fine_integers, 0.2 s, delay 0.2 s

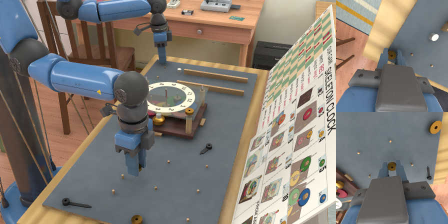R 533 -338 58, 0 0 -100, -14 -99 0, 24. L 374 324 23, 8 3 -100, 34 -94 0, 24. Base. Camera 822 -965 685, -26 79 -56, 95 31 0
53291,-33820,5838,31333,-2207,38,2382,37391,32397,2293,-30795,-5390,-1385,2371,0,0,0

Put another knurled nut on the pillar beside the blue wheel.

54618,-27058,11566,31380,-540,70,0,37384,32415,2301,-30799,-5389,-1372,0,-8,7,1
